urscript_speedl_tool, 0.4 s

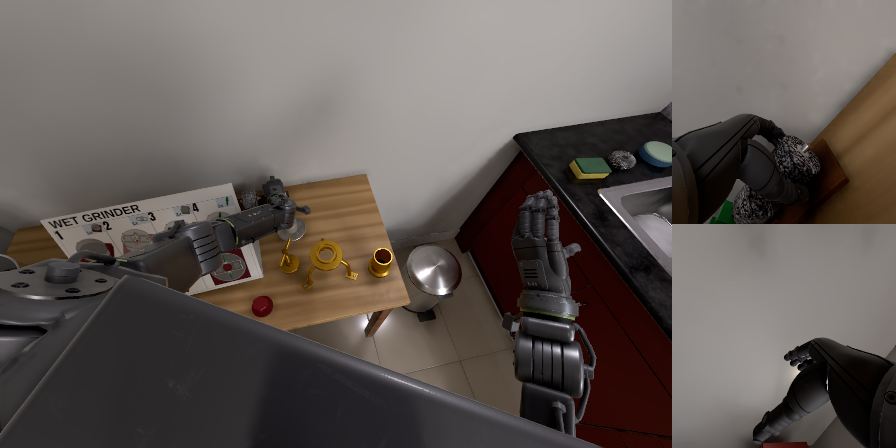R 338 361 216, 72 -6 69, -65 -40 65, 81, tips 13 -10 103, 18 89 104, 3 90 105, -11 90 102, -24 88 86. L -202 732 556, -29 89 36, 19 42 -89, 60, tips 13 -3 105, 20 -76 105, 6 -76 105, -9 -34 55, -18 -33 50. Base. Head 19 59. Camera 778, 0 86 51, 100 0 0

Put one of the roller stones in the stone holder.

speedl(in_tool([0.000, 0.000, 0.000, 0.00, 0.00, 0.00]), a=5) # right
rq_move(0) # right
set_thumb([0.000, 0.000, 0.000]) # right
set_index([0.000, 0.000, 0.000]) # right
set_middle([0.000, 0.000, 0.000]) # right
set_ring([0.000, 0.000, 0.000]) # right
set_little([0.000, 0.000, 0.000]) # right
speedl(in_tool([0.000, 0.000, 0.000, 0.00, 0.00, 0.00]), a=5) # left
rq_move(132) # left
set_thumb([0.001, -0.030, -0.001]) # left
set_index([-0.001, 0.016, 0.000]) # left
set_middle([0.000, 0.015, -0.001]) # left
set_ring([0.000, 0.000, -0.003]) # left
set_little([0.000, 0.000, 0.000]) # left
set_base([0.000, 0.000, 0.000])
set_head([0.00, 0.00])
